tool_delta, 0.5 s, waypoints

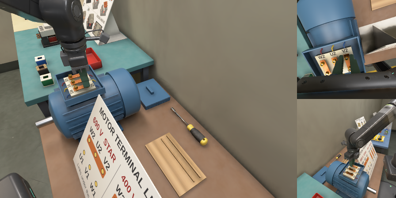R -207 372 463, 0 100 0, 35 0 -94, 16. Base. Camera 629, 1 70 71, 100 -1 0

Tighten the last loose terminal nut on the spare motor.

R500500500500500499484 B500500500
